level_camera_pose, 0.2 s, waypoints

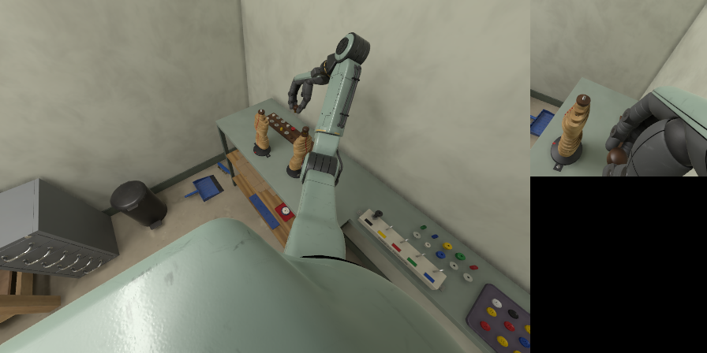R 128 426 644, -17 98 -10, -46 1 89, 17, tips 20 38 148, 31 72 149, 7 75 150, -13 52 68. Base. Head 55 55. Camera 738, 0 82 57, 100 0 0
R532607411483598490454501589017t500500500i500500500m500500500r500500500 B500500500 E500500

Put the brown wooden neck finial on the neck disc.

R518607418484598488439500579002t501518495i498492497m500490496r500499500
